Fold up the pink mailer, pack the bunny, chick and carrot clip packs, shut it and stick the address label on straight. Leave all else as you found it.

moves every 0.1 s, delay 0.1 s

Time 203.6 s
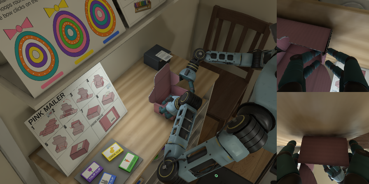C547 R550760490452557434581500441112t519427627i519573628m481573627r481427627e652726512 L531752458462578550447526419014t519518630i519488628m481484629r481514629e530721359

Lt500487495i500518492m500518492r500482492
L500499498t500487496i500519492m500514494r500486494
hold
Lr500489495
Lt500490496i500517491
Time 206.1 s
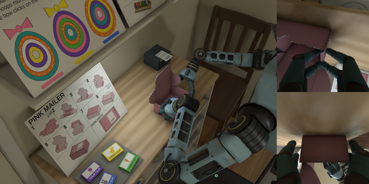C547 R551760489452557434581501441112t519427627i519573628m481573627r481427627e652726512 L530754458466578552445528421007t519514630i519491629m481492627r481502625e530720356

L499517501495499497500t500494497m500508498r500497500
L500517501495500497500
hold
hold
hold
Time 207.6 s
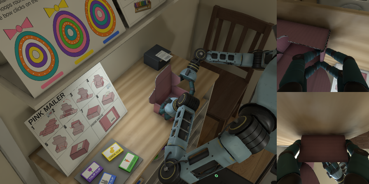C547 R551760489452557434581501441105t519440632i519561631m481563631r481441632e652726512 L530754458465579549446526420006t518513629i519491629m481491627r481501624e530720357

hold
Rt500502501r500503501
Ri500495501
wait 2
L501513500496500498500t500493498i500514494m500511497r500496500
L501509500496500499500t500491497i500516492m500514495r500493499e499500505
L501504499496499501500t500491496i500517491r500493498e498499507
L501501499495499503500t500493497i500513494m500511496r500494498
L501499499495499503500t500498499i500504498m500503499r500498499
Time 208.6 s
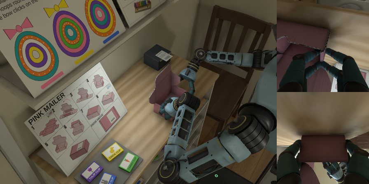C547 R551760490452557434581501441105t519440632i519562631m481564631r481439631e652726512 L530754458463580548446524419006t518513629i519491629m481492627r481501625e530720358

L501498499495500503500t500501500i500499500m500498500r500500499
L501497499496500501500t500503500i500498500m500496500r500502499
L501495499498499501500t500505500i500496500m500494501r500504500
L501495498501498499500i500498499m500497500
L500495498503498498500m500498500
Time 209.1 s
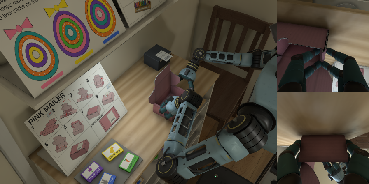C547 R550760490452557434581501442105t519440632i519561631m481564631r481439631e652726512 L530753458460581543446517418015t518516629i519485631m481489627r481504625e529720362

L500497498503499498500t500499500
Lt500499500i500502499
L501500499501500500500i500503499
L501500499
hold
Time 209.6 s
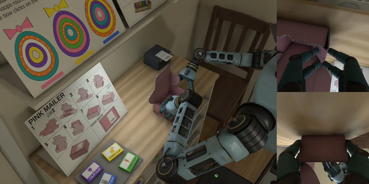C547 R550760490452557434581501442105t519440632i519561631m481563631r481439631e652726512 L530752457460580545448521417019t518518630i519483630m481487627r481506625e529720361

Li500504499
Rt500501501i500497501m500497501r500502501 Lt500498499i500504498
Rt500501500i500501500m500501500r500501500 Li500505498
Rt500498500i500502500m500502500r500498500
Rt500496500i500504500m500504499r500496500 Lt500498500
Rt500490497i500509497m500508497r500491497
Rm500508496r500490496 Li500505499
Rt500494497r500492496
Ri500502499m500501500r500498499
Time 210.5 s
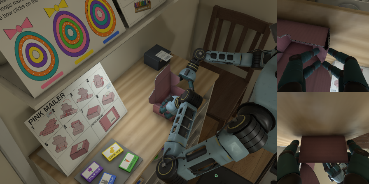C547 R550760490452557434581500441112t519431630i519569629m481572628r481430629e652726512 L530752457460580545448521417018t518518630i519484630m481487627r481506625e529720360

Rm500498501 Li500506498
hold
Lt500497499
hold
hold
hold
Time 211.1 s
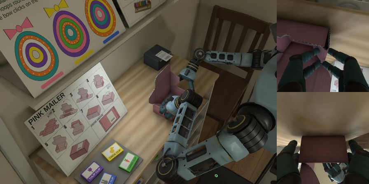C547 R550760490452557434581500441112t519429628i519571628m481572628r481428628e652726512 L530752457460580545448521417017t518518630i519485630m481487627r481506625e529720360

Lt500501501i500502500m500495503r500508505
Lt500495499i500510497m500504500r500500502
L500501500t500490496i500517493m500513496r500491497
Lt500487495i500520491m500516493r500485493
Lt500487495i500520491m500513494r500487494
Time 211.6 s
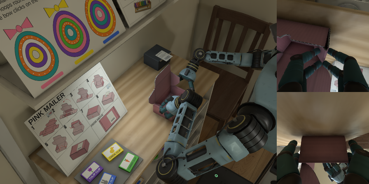C547 R550760490452557434581500441112t519429628i519571628m481572628r481428628e652726512 L530752457460580545448521417011t518515629i519488629m481492627r481505626e529720360

Lt500490497m500511496
L501499499r500489495
Lt500496499i500510496m500505498r500495498
Lt500500501i500505499m500499501r500500501
hold
Lt500497500i500507498m500502500r500498500
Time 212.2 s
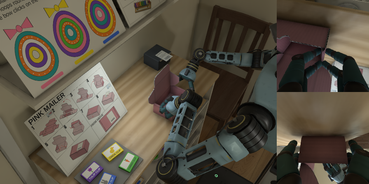C547 R550760490452557434581500441112t519429628i519571628m481572628r481428628e652726512 L530752457460580545448521417007t518513629i519490629m481492628r481505627e529720360

hold
hold
hold
Lt500495499i500509497m500503499r500496499
Rt500505503i500495503m500494503r500507503
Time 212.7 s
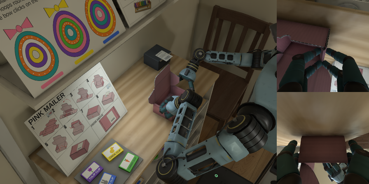C547 R550760490452557434581500441112t519429628i519571628m481572628r481428628e652726512 L530752457460580545448521417009t518514630i519489630m481492628r481505628e529720360

hold
Rt500505502i500495502
Rt500503501i500498501m500499501r500499500
Rt500502501i500497501m500497501r500502501
hold
Rm500497501
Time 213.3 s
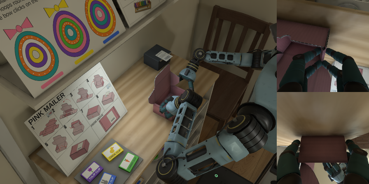C547 R550760490452557434581500441112t519435632i519565631m481567631r481432630e652726512 L530752457460580545448521417008t518513630i519489631m481491629r481504629e529720360

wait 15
Li499509496m500504499
hold
hold
hold
hold
hold
hold
hold
hold
hold
hold
Li499509495
Li499509495
Li499509496
Li499509496
Li499509496
Li499509496
Li499509496
Li499509496
Li499509496
Li498509496
Li498509496
Li498509496
Li498509496
Li498509496
Li498509496
Li498509496
Li498509496
Li498509496
Li498509496
Li498509496
Li498509496
Li498509496
Lt501495498i498509496
Li498509496
L501500499501498499500i498509496
L500500498502495498500i498509496e507508500
L500500498502493497500t500496499i498509496e511512500
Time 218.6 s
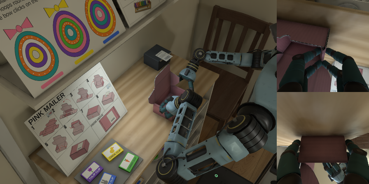C547 R550760490452557434581500441112t519436632i519564631m481566631r481433630e652726512 L530752457460580545448521417007t519513630i519489630m481492629r481505629e530720360

L499500498502493496500i498509496e513514500
L499501498502494497500i498509496
L499502499i498509496
L499503499t500495498i498510496m500505498r500496498
L499504499500500500500t500494498i498512495m500507497r500494497
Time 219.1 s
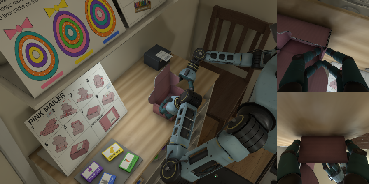C547 R550760490452557434581500441112t519436632i519564631m481566631r481433630e652726512 L530752457460581544457525414007t518513630i519489630m481492629r481505629e533724360

L499504499t501493497i498515493m500509495r500491495
Lt501491497i498517492m500512494r500490494
Lt501490496i498518491m500514493r500488493
Lt500489495i498520489m500516492r500487492
Li498520489r500487493
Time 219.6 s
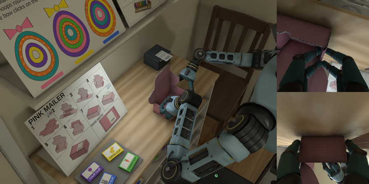C547 R550760490452557434581500441112t519436632i519564632m481566631r481433630e652726512 L530752457460580544456526414005t518512629i519490630m481491629r481503628e534724360

Li498520490
Li498520490
Li498520490
L500504499t501484493i498528483m500524486r500480487
L500506499499500499500t501482491i498530481m500526484r500478485
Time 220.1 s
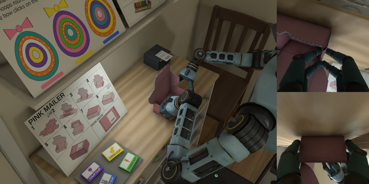C547 R550760490452557434581500441112t519436632i519564632m481566631r481433630e652726512 L530752457460580544456526414005t518511629i519491630m481491629r481502627e534724360

L500508499i498530481
L500510499i498529481
L500512499i498529481r500479485
L500513499
L500514499498499498500
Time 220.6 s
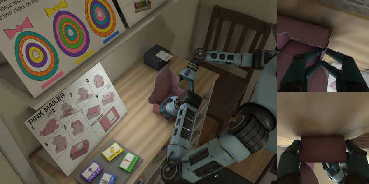C547 R550760490452557434581501441112t519436632i519564631m481565631r481432630e652726512 L530753457460580545456526414004t518511629i519491630m481491629r481501627e534724360

hold
hold
hold
hold
hold
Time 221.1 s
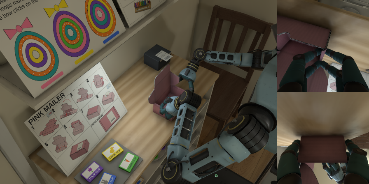C547 R550760490452557434581500441112t519436632i519564631m481565631r481432630e652726512 L530753457461581544456525414003t518510628i519491630m481490629r481500626e534725360

L500513499t501486494i500524486m500523487r500485490
L500514499498500498500t501488496i500521489m500520490r500488493
L500516499t501490497i500518491m500517492r500491495
L500517499498500497500t501492497i500517492m500516493r500493496
L500517499497500497500t501493498i500515493m500514494r500494497
L500517499497501497500i500514493r500495497
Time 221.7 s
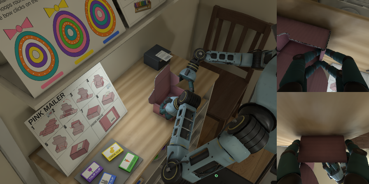C547 R551760490452557434581501441112t519436632i519564632m481565631r481432630e652726512 L530754457462581544455526414004t517510628i519491630m481489629r481500627e534724360

Lt501494498m500513495
L500514499498500498500i500513494r500496498
Lt501494499m500512496
Lr500497498
hold
Li500512494m500511496
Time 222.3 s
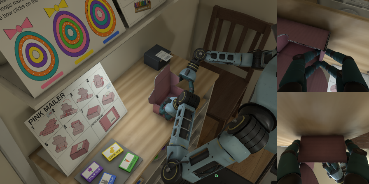C547 R551760490452557434581500441112t519436632i519564631m481565631r481432630e652726512 L530754457464582544455525415005t517511629i519490630m481489629r481501626e534724360

Lt501494498r500497499
L500514499
Li500512495m500511497
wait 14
R496499496500499500500
R494497493500498500500t500504499i500495500m500501500r500499500 Lt501488495i500521489m500520491r500488493
R494497494t500510499i500489500m500501500 Lt501480490i500532479m500531482r500478484
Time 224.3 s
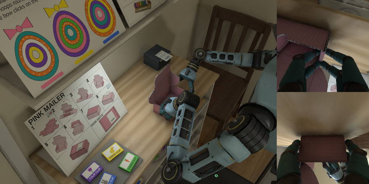C547 R551760489452557434581501442112t519436632i519564632m481565631r481433630e652726512 L530755457464582544455525415005t517511629i519490630m481489628r481501626e534724360

R496498497500498500500t500499500i500496501m500498501r500501501 Lt501479488i500534476m500533479r500476482
Rt499508504i500485504m500479505r500522506
Rt499521506i500466505m500460505r500541507 L500513500
R498503498t499534504i500452501m500450501r500552503 L499510501496500499500t501479489
R498506497i500452500r500548502 L499506501493501500500t501484492i500527483m500526486r500481487
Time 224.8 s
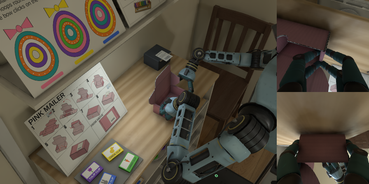C547 R550759489453557433582500443106t519438632i519560632m481560633r481436632e650725512 L530755457463582544455525415003t517510628i519491630m481489628r481500626e534724359

L499502502491503501500t500494498i500510496m500509497r500493497
Ri500452500m500453500 L499499502490505502500t500501500i500499500m500499500r500501500
Rm500452500 L499498502490506500500t500503500i500497500m500496500r500503500
R498503496 L499497502491506498500t500504500i500496500m500494501r500504500
L499494503489506495500t500508501i500490500m500489502r500516503
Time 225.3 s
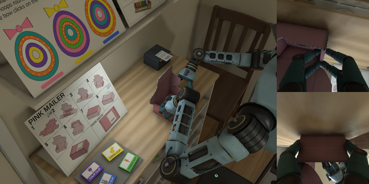C547 R549760489453557433582500443102t519441632i519559632m481560632r481439632e650726512 L530754457463585536450515415008t518513629i519489630m481488628r481503626e532724365

L499490503488506492500t501509501m500493502r500520504
L498487502487506488500t501505502
L497484501486505485500t501506501i500493500m500494501r500512502
L496476497483504482500i500494501r500506501e489483529
L494468490481502482500t500506500i500493501m500492501r500506501e484474528
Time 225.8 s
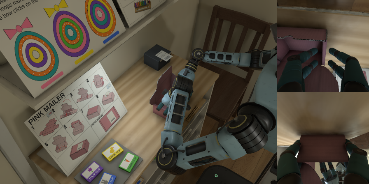C547 R549760489454558433582500443102t519441632i519559632m481560632r481439632e650726512 L530751458475593525445508417027t518522631i519479630m481480630r481521630e530721373

L489468472485501488500t500505500i500493500m500493500r500505500e477467501
L484475454492500496500t500505500i500494500m500494500r500506500e475465468
L477485441498499501500t500506500i500493500m500493500r500507500e481471442
L471493436500497503500t500506500i500494500r500506500e491477432
Rr500544502 L466498438500495502500t500507500i500492500m500492500r500508500
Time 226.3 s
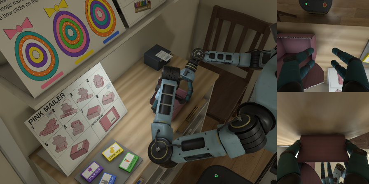C547 R549760489454557433583500444102t519441632i519559632m481560632r481439632e650726512 L525740446491599507444501417046t519531631i519469631m481469631r481531631e521709370

L462501441500494500500
L459503443499493499500t500508500i500492500m500492500r500508500
L457503444499493499500t500505500i500495500r500505500
L457503445499493499500t500508500i500492500m500492500r500508500
L457502445499493499500t500505500i500495500
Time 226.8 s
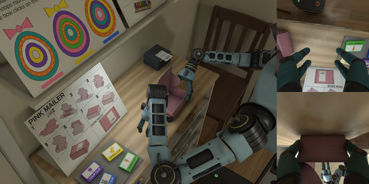C547 R549760488454557433583500444102t519441632i519559632m481560632r481439632e650725512 L509740421490599507451501413066t519541631i519459631m481459631r481541631e523700343

L457502445499493499500t500508500i500491500m500491500r500509500
L457502445498493499500t500505500i500494500m500495500r500505500
L457503446498493499500t500508500i500491500m500491500r500509500
L458503446499492499500
L458502446499492499500
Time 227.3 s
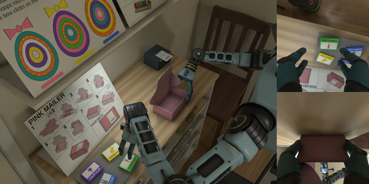C547 R549760488454558433583500444102t519441632i519559632m481560632r481439632e650725512 L490741398492600505460501409086t519551631i519449631m481449631r481551631e529689327

Rt500530503i500451499r500543502 L458502445499492499500
L458502446499493499500
L460503449499493500500
L472502464
L486501481
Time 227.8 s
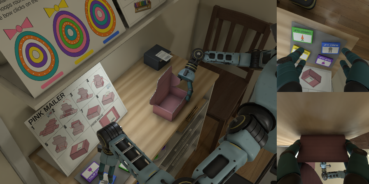C547 R549760488454558433583500444102t519441632i519559632m481560632r481439632e650725512 L472742376494600503470501405094t519555631i519445631m481445631r481555631e532684322

hold
L500499500499500500500
hold
hold
L501500500
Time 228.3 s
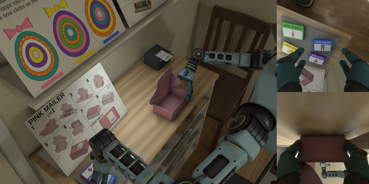C547 R549760488454558433583500444102t519441632i519559632m481560632r481439632e650725512 L468742371494600503472501404094t519555631i519445631m481445631r481555631e532684323

L501506500
L500518500500502500500
L499529500500503500500
Rm500453500r500542502 L498534501500504501500
L499536501500504501500
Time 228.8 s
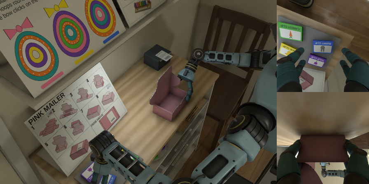C547 R549760488454558433583500444102t519441632i519559632m481560632r481439632e650725512 L467747371494600502470500405094t519555631i519445631m481445631r481555631e531685323

L500536501
L500531500500502500500
L501524500
L501514500
L501507500
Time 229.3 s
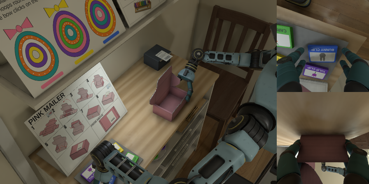C547 R549760488454558433583500444102t519441632i519559632m481559632r481439632e650725512 L467761371494600503466501406094t519555631i519445631m481445631r481555631e531690325

L501503500
hold
hold
hold
Lt500488500i500511500m500512500r500488500
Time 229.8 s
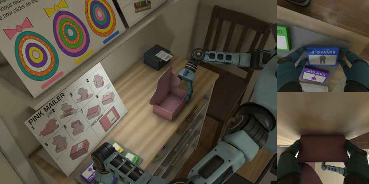C547 R549760488454558433583501444102t519441632i519559632m481559632r481439632e650725512 L467763371494600503466500406094t519555631i519445631m481445631r481555631e531691326

hold
Lt500488500i500511500m500512500r500488500
Lt500499500i500510500m500501500r500496500
Rt499531503i500450499m500454501r500541503 Lt500497500i500506500m500507500r500495500
Lt500492500i500512500m500514500r500488500
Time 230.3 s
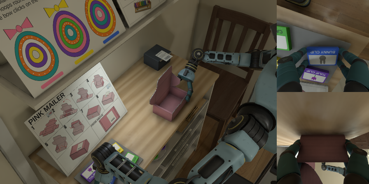C547 R549760488454558433583501444102t519441632i519559632m481559632r481439632e650725512 L467763371494600503466500406077t519546631i519454631m481453631r481546631e531691326

Lt500487500i500517500m500519500r500482500
hold
L501496500
L501491500
L500480500
L500468500
L501466500
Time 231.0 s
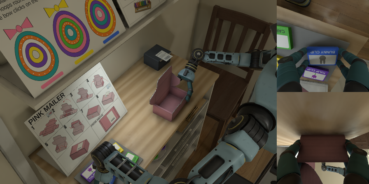C547 R549760488454558433583500444102t519441632i519559632m481560632r481439632e650725512 L467761371494600503466500406074t519544631i519454631m481455631r481544631e531690325

L501476500
hold
hold
hold
Rr500540503
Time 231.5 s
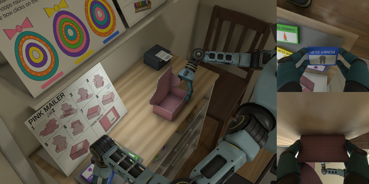C547 R549760488454558433583500444102t519441632i519559632m481560632r481439632e650725512 L467752371494600503466500406074t519544631i519454631m481455631r481544631e531687324

hold
hold
L501499501
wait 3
L514495518500502501500
L529491535500504501500
L541488549501506502500
L544487553501506502500
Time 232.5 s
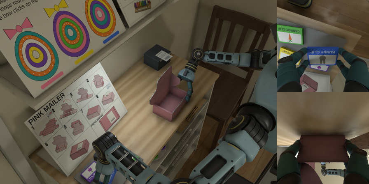C547 R549760488454558433583500444102t519441632i519559632m481560632r481439632e650725512 L470751376493600503465500406074t519544631i519454631m481455631r481544631e531687324

L545487554501507501500
L544486554501507501500
L545487554501507501500
L544487554502506501500e487518524
Ri500449499r500539503 L544487554502507501500e486521530
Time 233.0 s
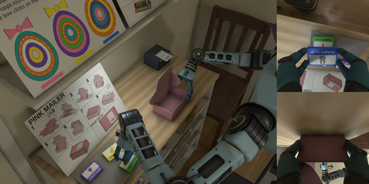C547 R549760488454558433583500444102t519441632i519559632m481560632r481439632e650725512 L489745398490599504456499410074t519544631i519454631m481455631r481544631e529691328

L544487554501507501500e485523536
L545490554501507501500
L544493554501506501500
L543496555501506501500
L542498556501505501500
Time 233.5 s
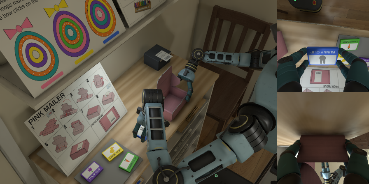C547 R549760488454558433583500444102t519441632i519559632m481559632r481439632e650726512 L508741421489599507448500415074t519544631i519454631m481455631r481544631e523701343

L540499558502503501500
L539499559
L537499560502501501500
L537500560
L536502560502500502500
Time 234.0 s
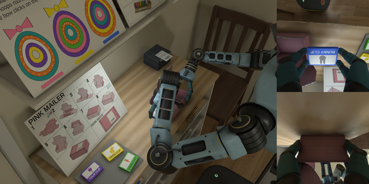C547 R549760488454558433583500444102t519441632i519559632m481559632r481439632e650726512 L524740446488599508444500417074t519544631i519454631m481455631r481544631e521709369

L535506558
L529520553501500501500
L522535545500500499500
L512552530499500497500
L505559517499500496500
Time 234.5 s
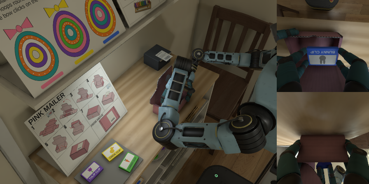C547 R549760488454557433583500444102t519441632i519559632m481559632r481439632e650726512 L538745470486599508444499417074t519544631i519454631m481455631r481544631e528711393

Rt500532503i500448499m500455501r500538503 L501549506
L499531501
L499515498
Lt500492500i500513500m500513500r500488500
Lt500497500i500504500m500505500r500496500
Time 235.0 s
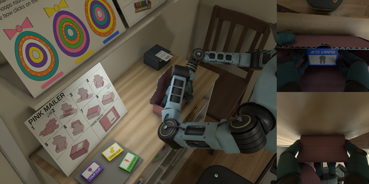C547 R549760488454557432583500444102t519441632i519559632m481559632r481439632e650726512 L540763474490599506444500417074t519544631i519454631m481455631r481544631e532716396

L500501499t500501500i500499500m500499500r500501500
Lt500503500i500497500m500497500r500503500
Lt500505500i500495500m500495500r500505500
Lt500509500i500492500m500492500r500508500
Li500495500m500495500r500506500
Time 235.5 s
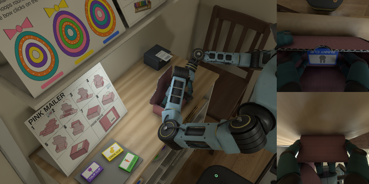C547 R549760488454557432583500444102t519441632i519559632m481559632r481439632e650726512 L540764474490599507444500417083t519549631i519450631m481450631r481549631e532716395

Lt500504500i500498500
Lt499500500
Lt500499500
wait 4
L499500498
hold
Ri500448498r500537503
hold
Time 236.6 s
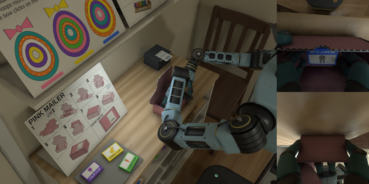C547 R549760488454557432583500444102t519441632i519559632m481559632r481439632e650726512 L539764474490599507444500417091t519554631i519446631m481446631r481553632e532716395

hold
L500492499501500501500
L500483499
L501474499502500503500
L502469498502500503500
L502466498502500504500
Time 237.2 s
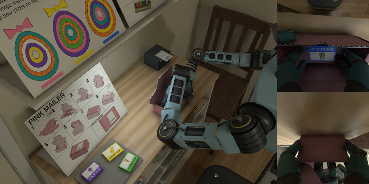C547 R549760488454557432583500444102t519441632i519559632m481559632r481439632e650726512 L539759474488599508444500417091t519554631i519446631m481446631r481553632e531715395

L501464495502500503500t500502500i500498500m500498500r500502500
L498461485502500503500
L494459472
L485468458500500500500
L476481447498500498500
